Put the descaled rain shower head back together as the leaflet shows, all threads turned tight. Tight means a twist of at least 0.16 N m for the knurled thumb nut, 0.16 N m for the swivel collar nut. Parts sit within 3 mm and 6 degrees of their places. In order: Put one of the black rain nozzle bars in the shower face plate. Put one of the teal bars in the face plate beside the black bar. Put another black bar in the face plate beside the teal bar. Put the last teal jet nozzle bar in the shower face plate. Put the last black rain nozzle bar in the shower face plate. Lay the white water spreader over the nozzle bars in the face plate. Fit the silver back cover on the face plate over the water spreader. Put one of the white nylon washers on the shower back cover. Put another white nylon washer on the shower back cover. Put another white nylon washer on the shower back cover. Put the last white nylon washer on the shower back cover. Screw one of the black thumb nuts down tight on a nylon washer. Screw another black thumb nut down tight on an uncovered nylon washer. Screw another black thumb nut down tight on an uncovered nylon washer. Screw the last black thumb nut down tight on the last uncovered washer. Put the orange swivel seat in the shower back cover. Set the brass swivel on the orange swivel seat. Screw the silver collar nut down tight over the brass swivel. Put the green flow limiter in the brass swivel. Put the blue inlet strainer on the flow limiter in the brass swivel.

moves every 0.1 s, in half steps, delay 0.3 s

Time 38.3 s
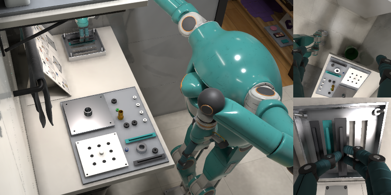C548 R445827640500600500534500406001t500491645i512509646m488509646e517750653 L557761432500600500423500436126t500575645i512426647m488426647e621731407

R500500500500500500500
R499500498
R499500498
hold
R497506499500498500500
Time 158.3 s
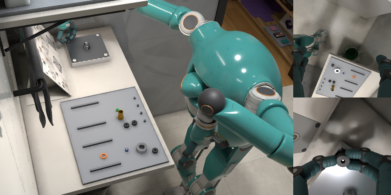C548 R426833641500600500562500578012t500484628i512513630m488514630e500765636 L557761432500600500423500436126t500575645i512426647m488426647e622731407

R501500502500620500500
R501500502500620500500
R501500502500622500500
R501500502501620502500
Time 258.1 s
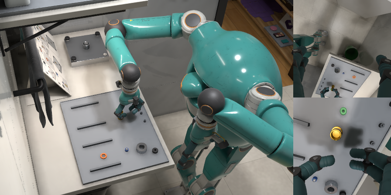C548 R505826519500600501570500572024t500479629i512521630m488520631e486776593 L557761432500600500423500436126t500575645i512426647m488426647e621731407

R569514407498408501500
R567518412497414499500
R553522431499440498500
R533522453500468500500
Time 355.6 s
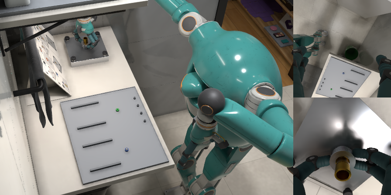C548 R449830631500600500585500448034t500474629i512524630m488525630e517750653 L557761432500600500423500436126t500575645i512426647m488426647e622731407

R500492500500500500500t500496500i500504500m500504500
R500482500
R500472500i500503500
R501466497m500501500
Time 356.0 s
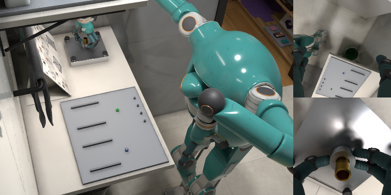C548 R449829631500600500586500449039t500471630i512527631m488527631e518750653 L557761432500600500423500436126t500575645i512426647m488426647e621731407

R503448490
R507428480
R514414465
R521418454
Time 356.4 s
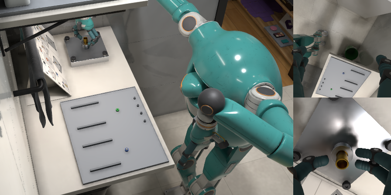C548 R449821630500600500586500449044t500469630i512530631m488530631e519747653 L557761432500600500423500436126t500575645i512426647m488426647e621731407

R517468461500500500500
R512520476
R505530490
hold
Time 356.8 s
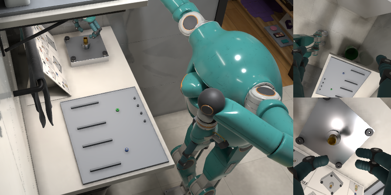C548 R453807622499600500586501449044t500469630i512530631m488530631e521743654 L557761432500600500423500436126t500575645i512426647m488426647e622731407

hold
R502500499
R502500495t500506500i500496500m500496500
R509488479t500514500i500488500m500488500
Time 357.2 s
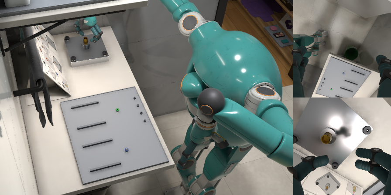C548 R454811621500600500586500449044t500469630i512530631m488530631e521744654 L557761432500600500423500436126t500575645i512426647m488426647e621731407

R520478456i500488500m500488500
R532482428t500499499i500499499m500499499
R541494405t500501498i500498498m500498498
R544506396t500499500i500496500m500497500
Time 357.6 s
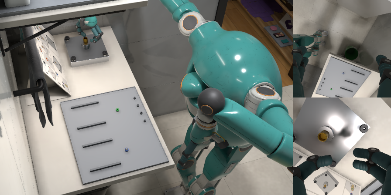C548 R455809618500600500586500449029t500478630i512523631m488523631e521744654 L557761432500600500423500436126t500575645i512426647m488426647e621731407

R544512396t500502501i500496501
R546516397t500503501i500496501m500497501e462518474
R545520399t500505498i500497499m500497499
R544522397t500502500i500499500m500499500
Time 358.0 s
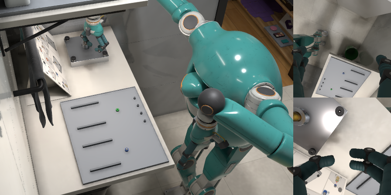C548 R464808598500600500586501449023t500479629i512519630m488519630e517745652 L557761432500600500423500436126t500575645i512426647m488426647e621731407

R545526399t500502499i500497499m500497499
R545530399t500505498i500494498m500494498
R543532400500502500500t500500501i500501500m500501500
R543534400m500502501
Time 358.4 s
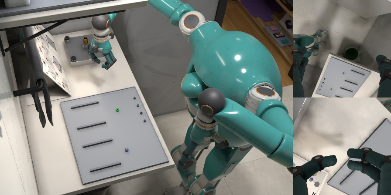C548 R475813573500600500586500449016t500482629i512516630m488516630e505753642 L557761432500600500423500436126t500575645i512426647m488426647e621731407

R542538403
R542544407t500499500
R537546413e469538420
R530546433
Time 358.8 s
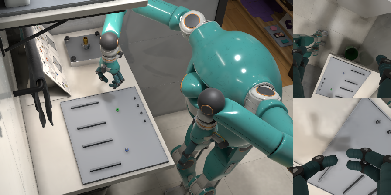C548 R484821552500600501585501448016t500483630i512516630m488516630e493763625 L557761432500600500423500436126t500575645i512426647m488426647e621731407

R520540456
R512526480
R502508495
hold
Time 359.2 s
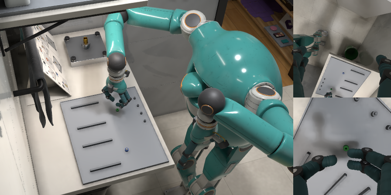C548 R491830537500600501585500448016t500483629i512517630m488516630e489770611 L557761432500600500423500436126t500575645i512426647m488426647e622731407

hold
hold
hold
R499514498
R497530499
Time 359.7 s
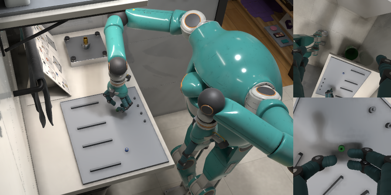C548 R491831536500600500585500448016t500483629i512517630m488516630e489771611 L557761432500600500423500436126t500575645i512426647m488426647e622731407

R497534499
R498528501
R500516500
R500506500
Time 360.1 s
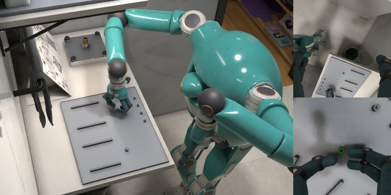C548 R491836536500600500585500448016t500483629i512517630m488516630e489773611 L557761432500600500423500436126t500575645i512426647m488426647e622731407

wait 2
Rt500505500i500496500m500496500
Rm500495500
Rt500505500i500495500
Rt500503500i500495500m500495500
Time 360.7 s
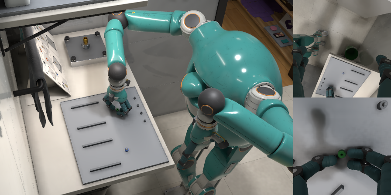C548 R491839536500600500585500448016t500483629i512517630m488516630e489775610 L557761432500600500423500436126t500575645i512426647m488426647e622731407

Rt500503500i500495500m500495500
Rt500498500i500501500m500495500
R500500500m500495500
Rt500502499i500498499m500500499
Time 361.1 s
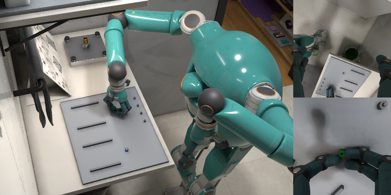C548 R491839536500600500585500448007t500488630i512512631m488511630e489775611 L557761432500600500423500436126t500575645i512426647m488426647e622731407

R500498500t500504498i500496499m500500499
R500486500t500503500i500497500m500498500
R497472503t500501499i500499499m500500501
R488458526t500502499i500499499m500498500
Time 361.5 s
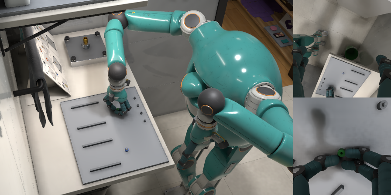C548 R491838536500600500585500448005t500487630i512512631m488506630e489775611 L557761432500600500423500436126t500575645i512426647m488426647e622731407

R477450552i500499499m500498499
R464450578
R455454596i500499500
R452460604t500501500i500499500
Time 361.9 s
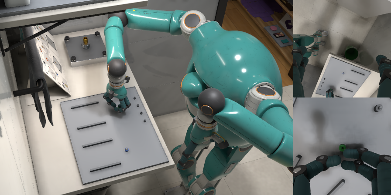C548 R490833538500600500585500448001t500490629i512510630m488505630e489772613 L557761432500600500423500436126t500575645i512426647m488426647e622731407

R452464604
R451468607i500499500m500499500
R450470605
R450472605500500500500
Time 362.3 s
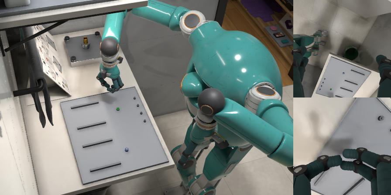C548 R481823557500600500585500448000t500491628i512509630m488504629e496762630 L557761432500600500423500436126t500575645i512426647m488426647e622731407

R449474607t500501500m500499500
R449478607
R449482607i500499500
R450486609
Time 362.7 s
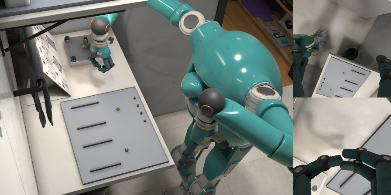C548 R470816580500600500585500448000t500492628i512508629m488503630e508753645 L557761432500600500423500436126t500575645i512426647m488426647e622731407

R450488609t500501500
R450494609
R452502604
R461514583
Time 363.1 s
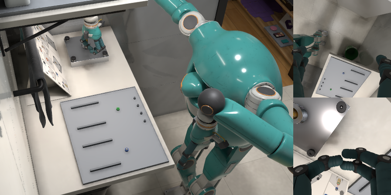C548 R459812603500600500585500448000t500492628i512507629m488503630e516747651 L557761432500600500423500436126t500575645i512426647m488426647e622731407

R473522558
R487516527
R497506508
hold
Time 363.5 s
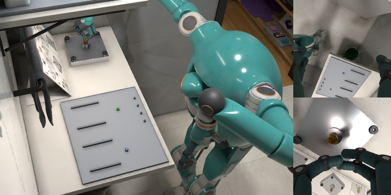C548 R449813625500600499585500448000t500493628i512507629m488503630e518747653 L557761432500600500423500436126t500575645i512426647m488426647e622731407

hold
R512488474
R525476448t500498500i500502500m500502500
R538478419t500493501i500506501m500509501e500482496
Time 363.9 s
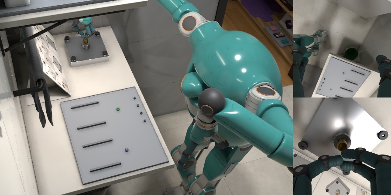C548 R448815628500600500586500448000t500493628i512507629m488503630e518748653 L557761432500600500423500436126t500575645i512426647m488426647e622731407

R548492400t500490502i500509501m500513501e496494495
R552502390t500492501e488504492
R555510391
R551510393
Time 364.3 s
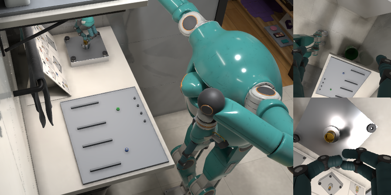C548 R452811619499600500585501448000t500490629i512509630m488506630e519745653 L557761432500600500423500436126t500575645i512426647m488426647e622731407

R551516393
R551520393
R551522393
R551524393e448534447
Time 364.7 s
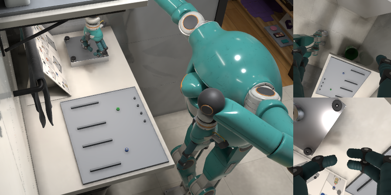C548 R464813595499600500586501448016t500483630i512516630m488516631e514748650 L557761432500600500423500436126t500575645i512426647m488426647e621731407

R551526393e446534437
R550528395
R551532397
R551536397
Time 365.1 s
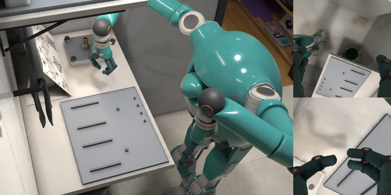C548 R475817572500600500586501448017t500482630i512516630m488516631e504755641 L557761432500600500423500436126t500575645i512426647m488426647e621731407

R546540401
R537542424
R524538452
R512524476
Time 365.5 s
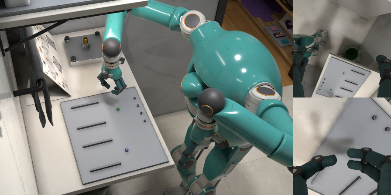C548 R486824549500600500585500448017t500482630i512516630m488516631e493764624 L557761432500600500423500436126t500575645i512426647m488426647e622731407

hold
R500502500
hold
hold
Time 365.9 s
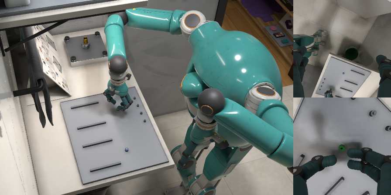C548 R491831537500600500585500448017t500482630i512516630m488516631e489771612 L557761432500600500423500436126t500575645i512426647m488426647e622731407

hold
hold
R499500503
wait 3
R500514500
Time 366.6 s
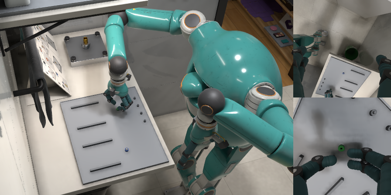C548 R491832538500600500585500448017t500482630i512516630m488516631e489772612 L557761432500600500423500436126t500575645i512426647m488426647e622731407

R500528500
R500534500
R500528500
R500516500
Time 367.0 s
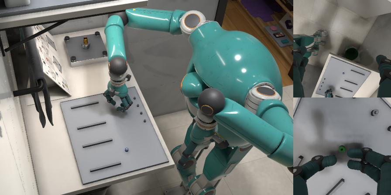C548 R491834538500600500585500448017t500482630i512516630m488516631e489772612 L557761432500600500423500436126t500575645i512426647m488426647e622731407

R500506500
hold
hold
Rt500505500i500496500m500495500
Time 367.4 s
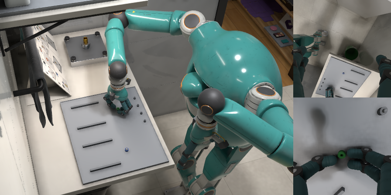C548 R491839538500600500585500448017t500482630i512516630m488516631e489775612 L557761432500600500423500436126t500575645i512426647m488426647e622731407

Rt500506500i500495500
Ri500495500m500494500
Rt500504500i500495500m500494500
Rt500499500i500499500m500494500
Ri500500499m500494499
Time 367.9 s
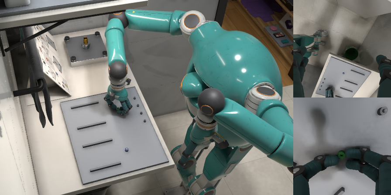C548 R491839538500600500585500448009t500487630i512513631m488512631e490775612 L557761432500600500423500436126t500575645i512426647m488426647e622731407

Rt500501499i500498499m500499499
Rt500503498i500496498m500499498
Ri500497499m500500499
hold
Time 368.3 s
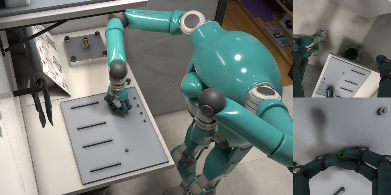C548 R491839538500600500585500448005t500487630i512512631m488506631e489775612 L557761432500600500423500436126t500575645i512426647m488426647e622731407

Ri500496499
hold
hold
hold
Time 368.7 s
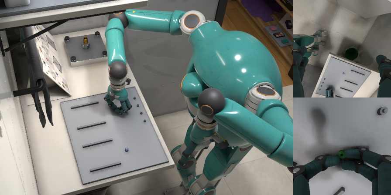C548 R491839538500600500585500448004t500487629i512512631m488506630e490775612 L557761432500600500423500436126t500575645i512426647m488426647e622731407

R500498500
R500488500
R497472503
R486458525
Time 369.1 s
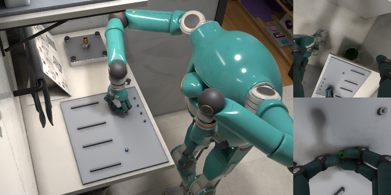C548 R491838538500600500585500448004t500487629i512512631m488506630e489775612 L557761432500600500423500436126t500575645i512426647m488426647e622731407

R476450550
R463448576e524446574
R455454594
R451460602
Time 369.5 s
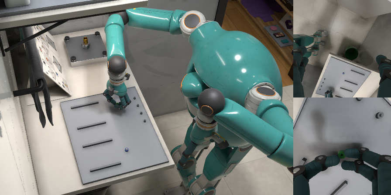C548 R489830543500600500585500448004t500487629i512512631m488506630e491770618 L557761432500600500423500436126t500575645i512426647m488426647e622731407

R452464604
R451468602
R449470603
R450474605
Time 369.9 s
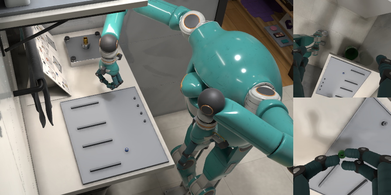C548 R479821564500600500585500448004t500487629i512512631m488506630e500759636 L557761432500600500423500436126t500575645i512426647m488426647e622731407

R450476605
R448478605t500502499i500495497
R448480605
R449484607
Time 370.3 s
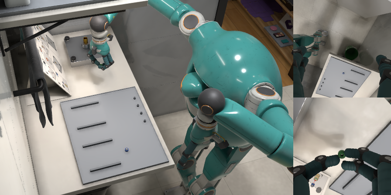C548 R469816584500600500585500448004t500487629i512512631m488506630e508752645 L557761432500600500423500436126t500575645i512426647m488426647e622731407

R449488607
R448496605
R451502602
R462514581502500499500
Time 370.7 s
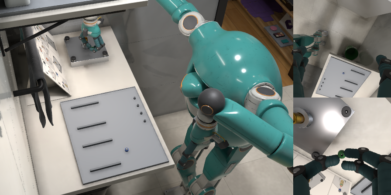C548 R458812607500600500585500448004t500487630i512511631m488506630e517747652 L557761432500600500423500436126t500575645i512426647m488426647e622731407

R474522555
R487518527
R495506508
hold
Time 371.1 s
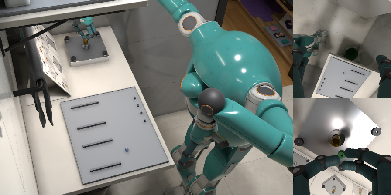C548 R449813626500600500585499448004t500487630i512511631m488506630e518746653 L557761432500600500423500436126t500575645i512426647m488426647e622731407

hold
hold
R500500500
R503504501
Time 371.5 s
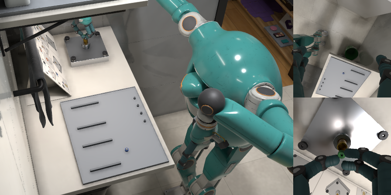C548 R448815628500600500585500448004t500487630i512511631m488506630e518748653 L557761432500600500423500436126t500575645i512426647m488426647e622731407

R503508503
R504510505
R504510505
R503510503
R503510501
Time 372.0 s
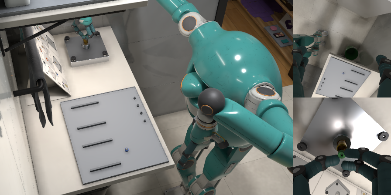C548 R448816629500600500585500448004t500487630i512511631m488506630e518748653 L557761432500600500423500436126t500575645i512426647m488426647e621731407

R500512500
R500510500
R500506500
hold
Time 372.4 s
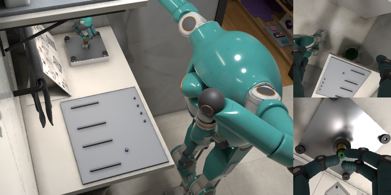C548 R449819629500600500585500448004t500487630i512511631m488506630e518748653 L557761432500600500423500436126t500575645i512426647m488426647e621731407

hold
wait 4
Rt500502500i500496498
Rt500501500i500499499
Rt500499500i500501500m500501500
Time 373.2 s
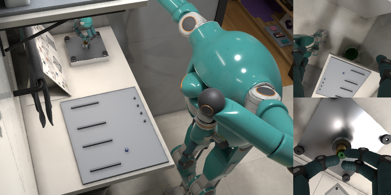C548 R449819629500600500585500448004t500487630i512511631m488506630e518748653 L557761432500600500423500436126t500575645i512426647m488426647e621731407

R500498500t500498500i500502500m500502500
R500488500t500496500i500504500m500504500
R502474495t500495500i500505500m500509501
R511468468t500497500
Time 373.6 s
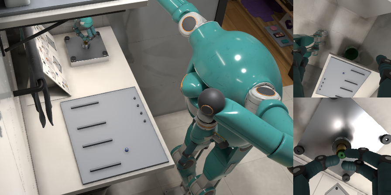C548 R449819629500600500585500448006t500486630i512512631m488506630e518748653 L557761432500600500423500436126t500575645i512426647m488426647e621731407

R523472436i500502500m500506501
R532482411m500503500
R537490396m500502500e488500490
R541496388e479504484
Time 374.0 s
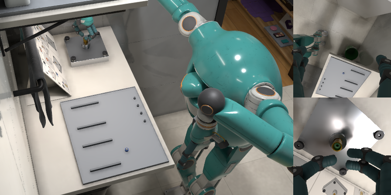C548 R450814625500600500585500448016t500482630i512516631m488514630e519747653 L557761432500600500423500436126t500575645i512426647m488426647e621731407

R542500385
R540502386
R541508388
R541508388
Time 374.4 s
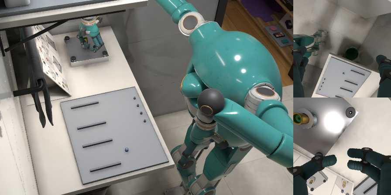C548 R458812602500600501585501448017t500482630i512517631m488516631e516747651 L557761432500600500423500436126t500575645i512426647m488426647e621731407

R541508388
R541510388
R541510388498500501500e448526432
R540512391e452524424
